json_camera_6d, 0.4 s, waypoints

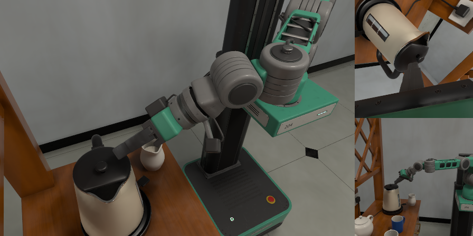R -112 66 515, -80 50 33, -25 23 -94, 0. Camera 663, 3 -73 -68
{"arm": {"position": [-0.112, 0.066, 0.515], "rotation": [0.546, 0.835, 0.064, -0.246, 0.233, -0.941], "gripper": 0.000}}

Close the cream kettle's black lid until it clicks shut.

{"arm": {"position": [-0.110, 0.097, 0.530], "rotation": [0.547, 0.835, 0.064, -0.244, 0.232, -0.942], "gripper": 0.000}}
